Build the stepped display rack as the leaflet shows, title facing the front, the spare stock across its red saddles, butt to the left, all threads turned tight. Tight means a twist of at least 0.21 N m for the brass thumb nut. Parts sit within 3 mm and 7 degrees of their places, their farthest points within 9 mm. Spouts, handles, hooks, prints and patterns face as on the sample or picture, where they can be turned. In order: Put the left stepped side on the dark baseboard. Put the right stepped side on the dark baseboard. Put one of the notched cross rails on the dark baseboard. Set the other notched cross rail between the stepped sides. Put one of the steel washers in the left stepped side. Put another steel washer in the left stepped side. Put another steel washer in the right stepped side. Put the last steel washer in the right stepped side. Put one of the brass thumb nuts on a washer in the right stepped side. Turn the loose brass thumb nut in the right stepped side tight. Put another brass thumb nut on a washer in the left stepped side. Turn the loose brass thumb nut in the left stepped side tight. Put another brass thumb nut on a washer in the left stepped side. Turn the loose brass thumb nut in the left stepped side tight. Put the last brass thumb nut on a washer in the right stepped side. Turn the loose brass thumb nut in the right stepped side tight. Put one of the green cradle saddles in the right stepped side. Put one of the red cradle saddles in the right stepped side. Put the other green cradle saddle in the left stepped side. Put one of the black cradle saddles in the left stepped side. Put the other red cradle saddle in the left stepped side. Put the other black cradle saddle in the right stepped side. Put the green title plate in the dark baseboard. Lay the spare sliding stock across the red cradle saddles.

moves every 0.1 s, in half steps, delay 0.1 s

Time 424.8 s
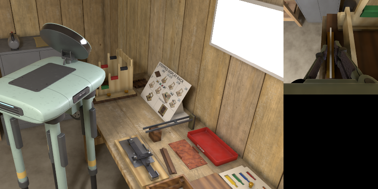C529 R406746721472576559591500542020e349704632

R500448500
R502454498500502500500
R510462492498508500500
R527452479497514497500
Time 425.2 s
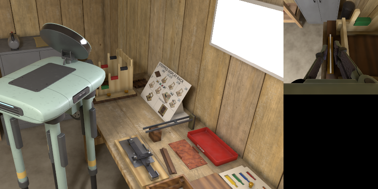C529 R406736721473576559591500541020e350699632

R544440464495520497500
R561442452492524498500
R576454443492526498500
R583466438492524498500
